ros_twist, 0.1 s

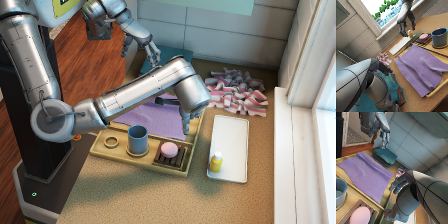R 589 -184 117, -1 1 -100, -14 99 1, 51, tips 13 17 134, 26 85 136, 7 85 135, -11 44 71. L 335 43 130, 0 0 -100, -100 0 0, 104, tips 9 10 133, 26 -112 135, 6 -113 135, -11 -43 72. Base. Camera 782 -1023 943, -21 70 -68, 94 33 5

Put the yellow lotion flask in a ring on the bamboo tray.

right_twist: {linear: {x: 0.206, y: -0.089, z: 0.000}, angular: {x: 0.00, y: 0.01, z: -0.05}}
right_gripper: {position: 0.051}
right_thumb: {thumb_x: 0.000, thumb_y: 0.000, thumb_z: 0.000}
right_index: {index_x: 0.000, index_y: 0.000, index_z: 0.000}
right_middle: {middle_x: 0.000, middle_y: 0.000, middle_z: 0.000}
right_ring: {ring_x: 0.000, ring_y: 0.000, ring_z: 0.000}
left_twist: {linear: {x: 0.000, y: 0.000, z: 0.000}, angular: {x: 0.00, y: 0.00, z: 0.00}}
left_gripper: {position: 0.104}
left_thumb: {thumb_x: 0.000, thumb_y: 0.000, thumb_z: 0.000}
left_index: {index_x: 0.000, index_y: 0.000, index_z: 0.000}
left_middle: {middle_x: 0.000, middle_y: 0.000, middle_z: 0.000}
left_ring: {ring_x: 0.000, ring_y: 0.000, ring_z: 0.000}
cmd_vel: {linear: {x: 0.000, y: 0.000}, angular: {z: 0.00}}
